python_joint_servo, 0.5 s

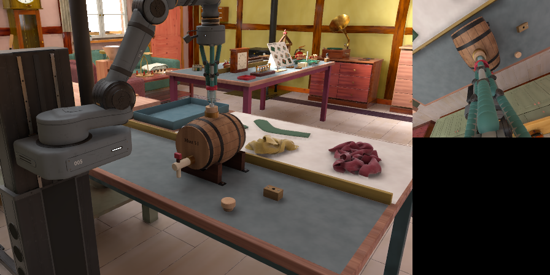R joints -72 -4 22 66 -36 111 -63, 197 515 1148, 1 2 -100, 97 24 2, 14. Torso joints 768. Base. Camera 993 -514 1382, -59 74 -32, 78 62 0
arm.servo_j([-1.265, -0.070, 0.387, 1.144, -0.635, 1.935, -1.107])
arm.gripper.move(0.014)
torso.move(0.768)
base.move(0.000, 0.000, 0.000)

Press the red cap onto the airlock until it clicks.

arm.servo_j([-1.244, -0.092, 0.217, 1.199, -0.675, 1.992, -1.137])
arm.gripper.move(0.067)
